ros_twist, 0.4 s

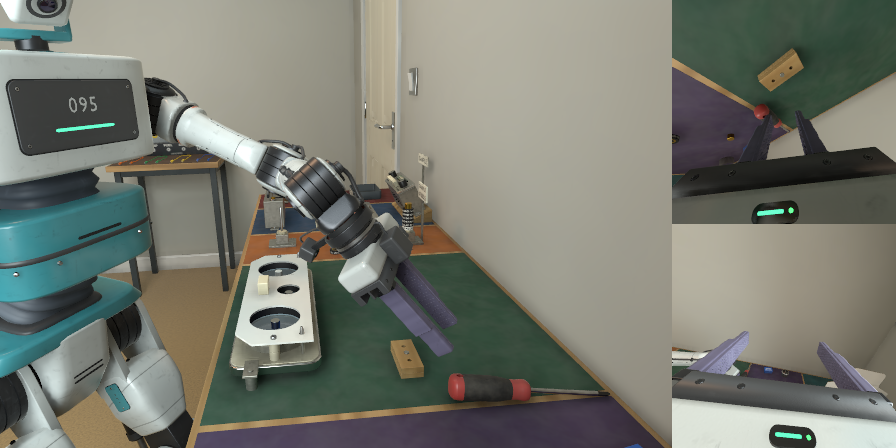R 428 -273 496, 91 41 -7, 42 -90 11, 128. L 665 54 72, 60 20 -77, -4 97 22, 42. Base. Camera 737 -504 395, -35 89 -29, 93 36 -3

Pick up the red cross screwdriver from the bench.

right_twist: {linear: {x: 0.000, y: 0.000, z: 0.000}, angular: {x: 0.00, y: 0.00, z: 0.00}}
right_gripper: {position: 0.128}
left_twist: {linear: {x: 0.031, y: -0.089, z: -0.010}, angular: {x: -0.60, y: -0.42, z: 0.77}}
left_gripper: {position: 0.042}
cmd_vel: {linear: {x: 0.000, y: 0.000}, angular: {z: 0.000}}
